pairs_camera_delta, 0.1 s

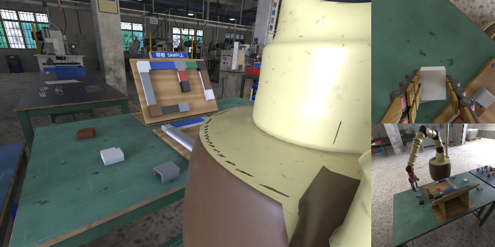R 411 -86 852, -2 93 36, -27 35 -90, 41. Base. Camera 307, 2 -93 -36

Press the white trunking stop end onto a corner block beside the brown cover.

position x=-39 y=+13 z=-34 rotation rx=-0.6 ry=+14.3 rz=+5.9 grip=-9 | base forward=+0 left=+0 turn_left=+0.0
